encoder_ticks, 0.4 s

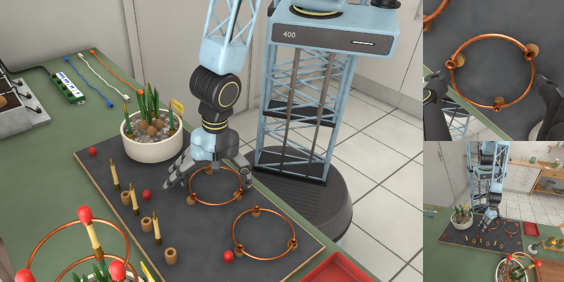R joints 10 45 -7 119 17 16 44, 592 -151 37, 0 -1 -100, 27 -96 1, 134, tips 0 -82 177, 30 119 162, 0 76 179, -30 116 164. Torso joints 563. Camera 1207 55 684, -74 -26 -62, -32 95 -1
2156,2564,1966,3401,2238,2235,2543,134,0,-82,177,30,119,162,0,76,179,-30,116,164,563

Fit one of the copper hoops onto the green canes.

2151,2531,1953,3409,2232,2260,2544,119,0,-64,180,30,106,170,0,52,182,-30,109,170,563
